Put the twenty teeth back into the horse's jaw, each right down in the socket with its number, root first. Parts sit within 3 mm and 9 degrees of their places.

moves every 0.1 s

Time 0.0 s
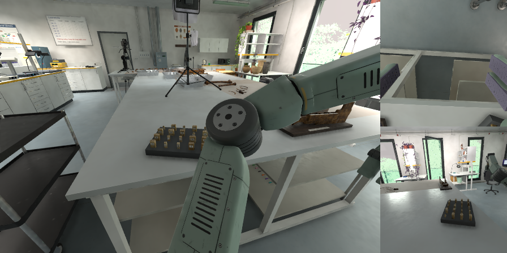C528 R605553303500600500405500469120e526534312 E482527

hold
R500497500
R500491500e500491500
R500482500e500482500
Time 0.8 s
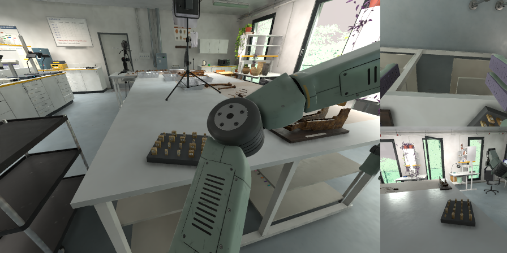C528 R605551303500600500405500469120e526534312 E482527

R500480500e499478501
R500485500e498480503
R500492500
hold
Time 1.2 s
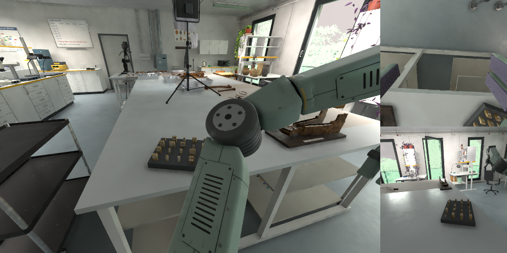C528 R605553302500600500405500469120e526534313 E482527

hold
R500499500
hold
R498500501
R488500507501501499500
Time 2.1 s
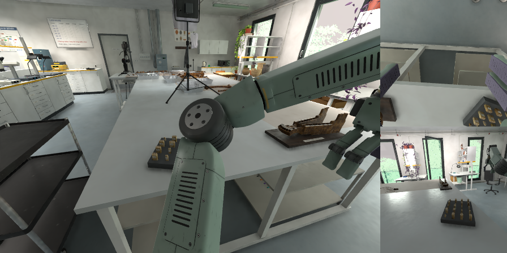C528 R592553310506600505404507472120e509535318 E482527

R452503529506504496500
R451505530507504497500
R450506530508504497500
R452508529508503498500
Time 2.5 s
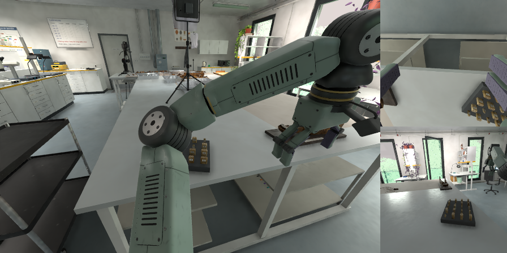C528 R572555322512598514403515479120e487541322 E482527

R451509530508503499500e447514496
R452510530508503500500e446510489
R452511529509503500500e448511486
R452513529509503500500e447510480
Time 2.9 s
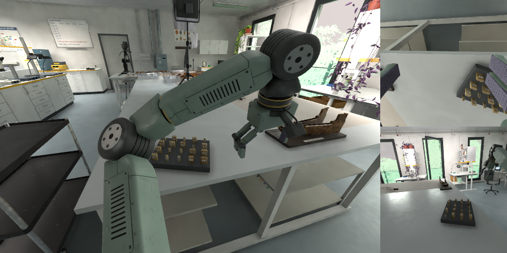C528 R552560335515596525403519485120e464547318 E482527

R453514528508503501500e451512479
R453516528508503502500e454510475
R453518528508503503500e457511474
R454519527507503503500e462517477
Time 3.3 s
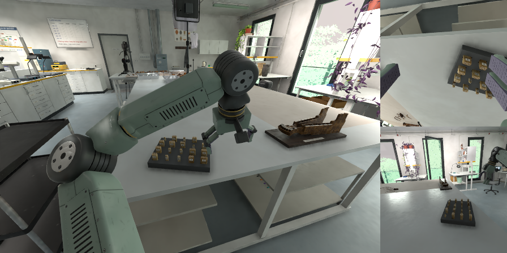C528 R532566346515592536402519492120e445552308 E482527

R454520527507503503500e466522479
R454521528506503504500e467514473
R453522528506502504500e469512471
R454521526505502504500
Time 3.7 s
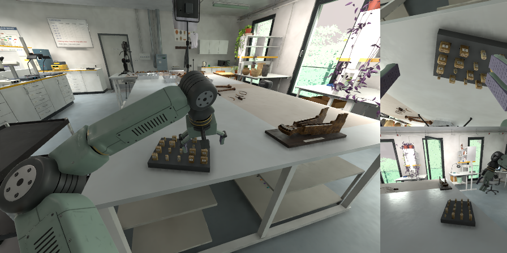C528 R513575358512589543401515498120e431559298 E482527

R454523527505502504500
R456522526504502505500
R459520524503502505500
R468517519
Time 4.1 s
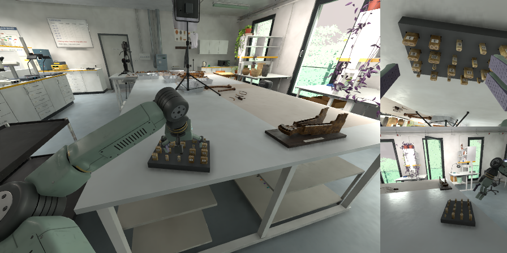C528 R495584368509588547400509503120e423568291 E482527

R476514514
R488508507
hold
hold
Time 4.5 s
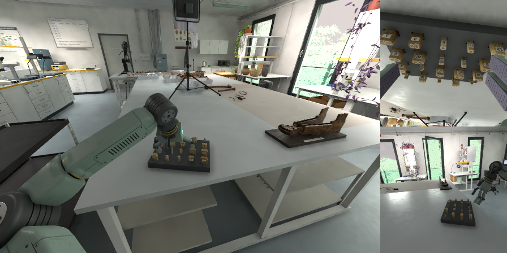C528 R489588372508587548400508503120e421572289 E482527

hold
R501501505497489495460
R502502511494478489460
R503503513493472487460
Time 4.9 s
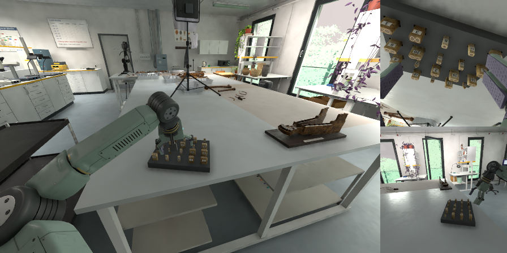C528 R489588374508589545402515487114e423570291 E482527

R502503511493472487460
R502502508493472488460e509497512
R501502508493472489460e509498512
R501502507493471489460
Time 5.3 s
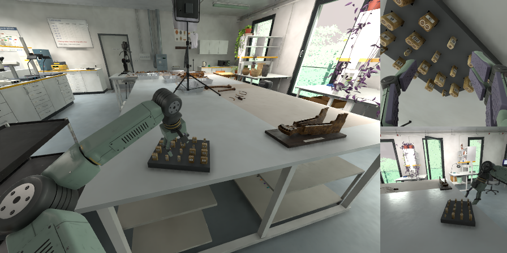C528 R490589378506592538422528444074e426569296 E482527

R501501507493471489460
R501501506493471490460
R501501506493470491465
R501502505494470491500
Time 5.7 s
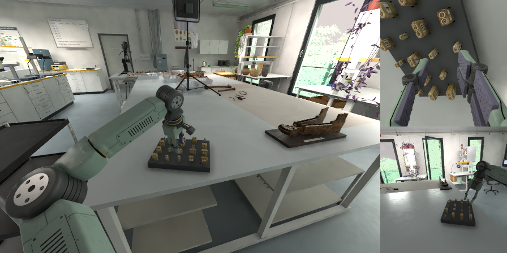C528 R490590381505595531457530415038e430566300 E482527

R501501505494470491500
R501502506494470492500
R501502506493470493500
R501502506494469493500
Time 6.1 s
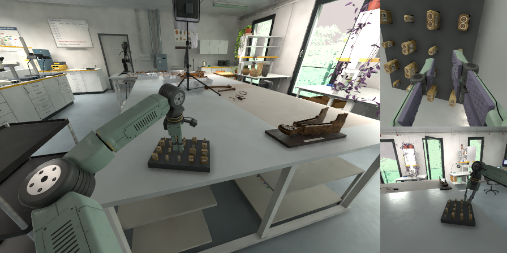C528 R491590383504597523500523403026e434564304 E482527

R501501506494470494500e510498509
R501502505494469495500
R501502506494469495500
R501502506494469495500
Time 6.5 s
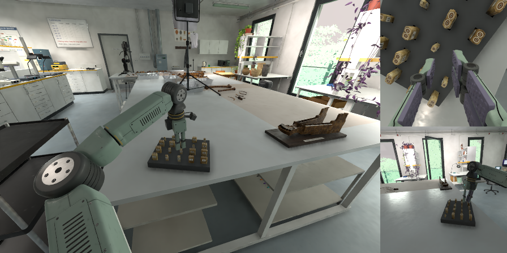C528 R491591386503599516544514411026e438562307 E482527

R501502506494469496500
R501502506495469497500
R501502506495469498500
R501503507495469498500
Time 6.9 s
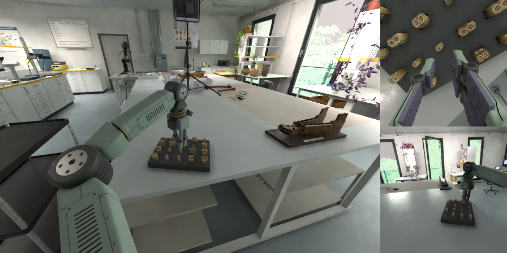C528 R491592388501600509578505438026e443560311 E482527

R502504508495469498500
R502505509495468499500
R502506510495470500500
R502510512496475500500
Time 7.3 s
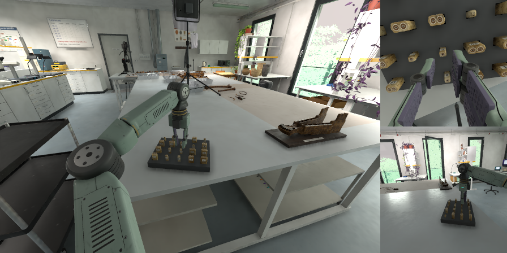C528 R492594392500600502597500477026e449559315 E482527

R502514512497482500500
R501511508499490500500
hold
hold
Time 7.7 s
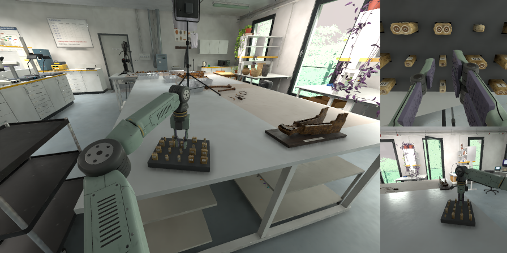C528 R493597395500600500599500489026e452560317 E482527

hold
R499509500
R498517499
R498519499499500500500
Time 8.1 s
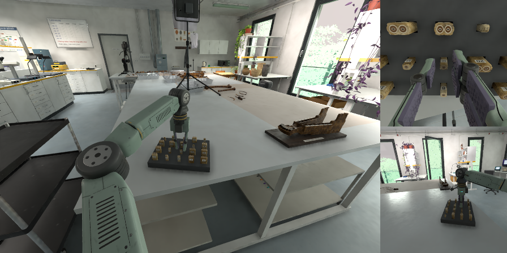C528 R492602394500600500599500489026e451562317 E482527

R500514500
R501509500
R500505500
hold
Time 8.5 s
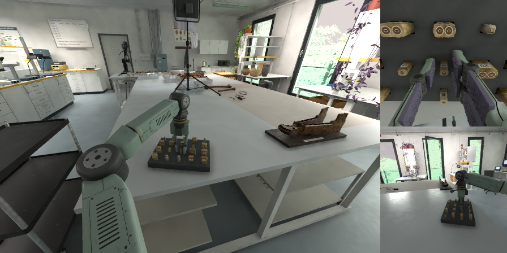C528 R492605394500600500599500489026e450564317 E482527

R500501500
R500500500500500500483
hold
hold
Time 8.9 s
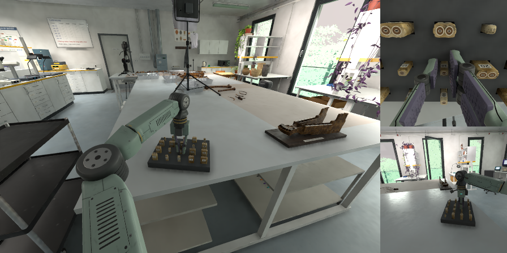C528 R492605394500600500599500489014e450564317 E482527

hold
hold
R500500500500500500495
hold
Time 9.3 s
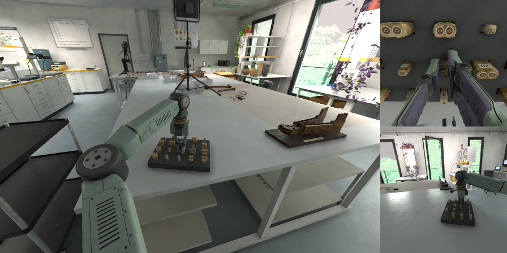C528 R492605394500600500599500489011e450564317 E482527

hold
R500499500
R500493500500500500504
R501486500
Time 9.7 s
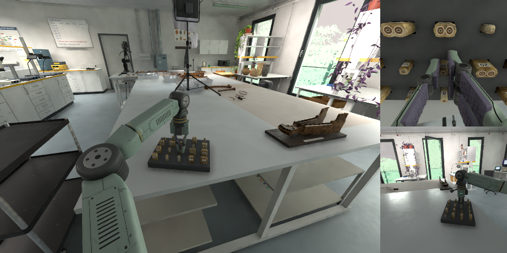C528 R492603394500600500599500489011e450564317 E482527

R501476500
R500470500
R500469500
R500475500
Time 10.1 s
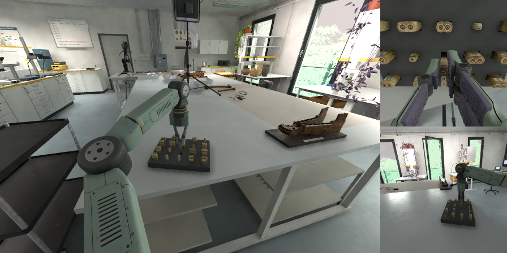C528 R492592394500600500599500489011e453558317 E482527

R500485500
hold
hold
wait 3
B501498500
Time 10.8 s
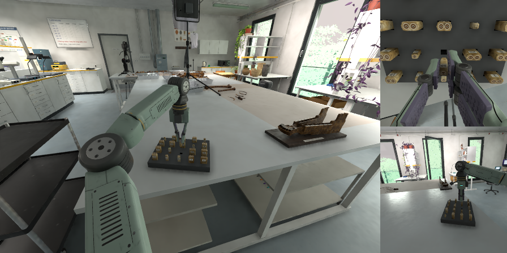C528 R492589394500600500599500489011e454556317 E482527

B502495500
B504492499
B505488499
B507484499
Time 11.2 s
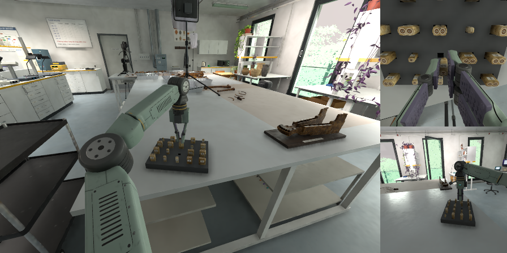C528 R492589394500600500599500489011e454556317 E482527

B509481499
B511478498
B512475498
B512472498
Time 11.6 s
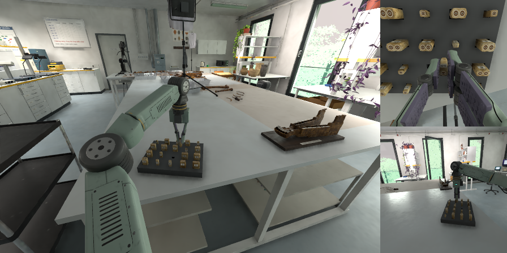C528 R492589394500600500599500489011e454556317 E482527

B514469498
B515465498
B517463498
B518461498
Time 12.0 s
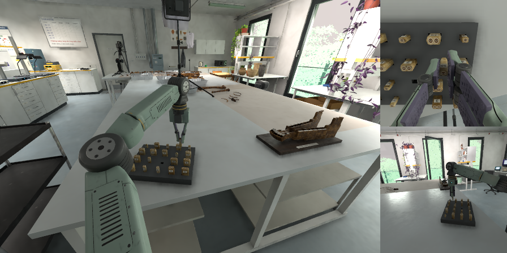C528 R492590394500600500599500489011e454556317 E482527

B519459497
B519458497
B519456497
B520455497
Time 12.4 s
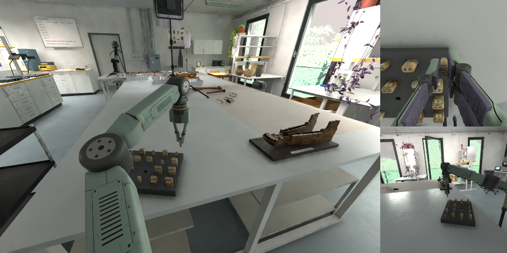C528 R492589394500600500599500489011e454556317 E482527

B521454497
B521454497
B521453497
B521452497
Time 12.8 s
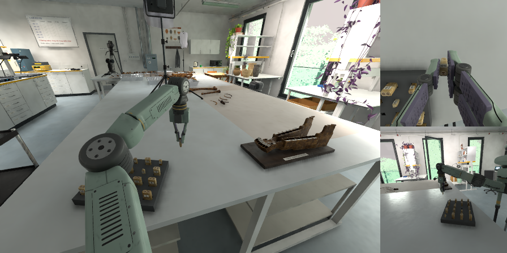C528 R492589394500600500599500489011e454556317 E482527

B522452497
B522453497
B521454496
B521454497
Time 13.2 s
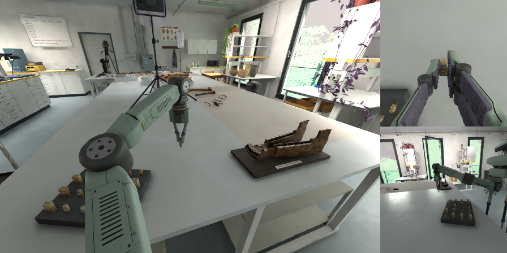C528 R492589394500600500599500489011e455556317 E482527

B520455497
B520456497
B519458497
B518461497
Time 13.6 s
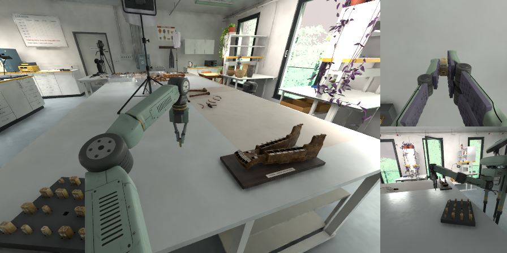C528 R492590394500600500599500489011e454556317 E482527

B517462498
B516465498
B514468498
B513471498
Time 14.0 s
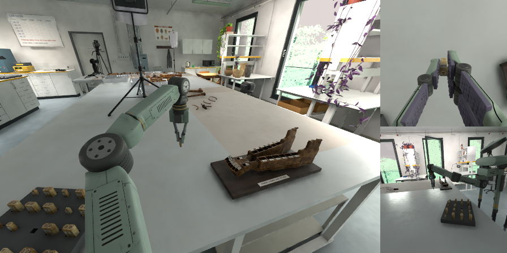C528 R492590394500600500599500489011e454556317 E482527

B512473498
B511476498
B509479498
B508483499
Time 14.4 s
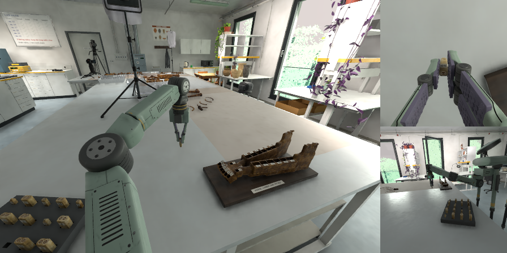C528 R492590394500600500599500489011e455556318 E482527

B506487499
B505490500
B503493500
hold
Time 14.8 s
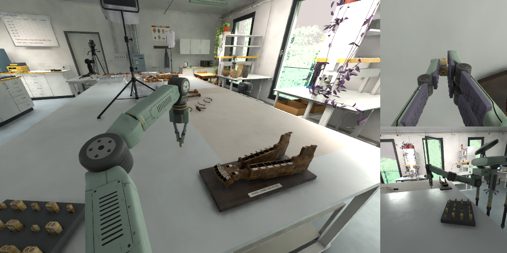C528 R492589394500600500599500489011e455556317 E482527

hold
hold
hold
hold
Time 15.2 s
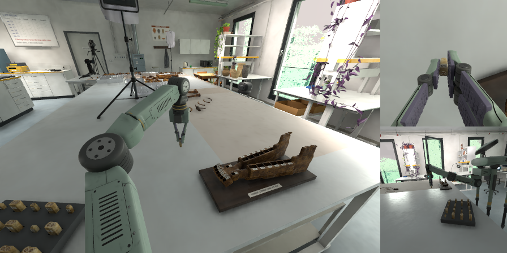C528 R492589394500600500599500489011e454556317 E482527

E501501
E516515
E541537
E565559
